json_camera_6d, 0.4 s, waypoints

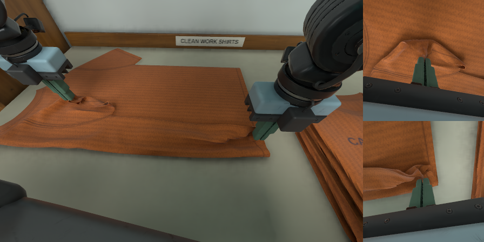R 170 27 311, 0 59 81, 100 3 -2, 2. L -305 -70 383, 0 53 85, 100 4 -3, 2. Base. Head 12 52. Camera 1136, 0 -62 -78
{"right": {"position": [0.170, 0.027, 0.311], "rotation": [0.040, -0.805, 0.592, 0.999, 0.032, -0.025], "gripper": 0.002}, "left": {"position": [-0.305, -0.070, 0.383], "rotation": [0.051, -0.848, 0.528, 0.999, 0.041, -0.031], "gripper": 0.002}, "base": [0.000, 0.000, 0.000], "head": [0.202, 0.902]}

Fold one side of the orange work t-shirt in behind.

{"right": {"position": [0.176, 0.012, 0.320], "rotation": [0.038, -0.597, 0.801, 0.999, 0.029, -0.026], "gripper": 0.000}, "left": {"position": [-0.306, -0.088, 0.395], "rotation": [0.050, -0.668, 0.743, 0.999, 0.040, -0.032], "gripper": 0.001}, "base": [0.000, 0.000, 0.000], "head": [0.203, 0.902]}
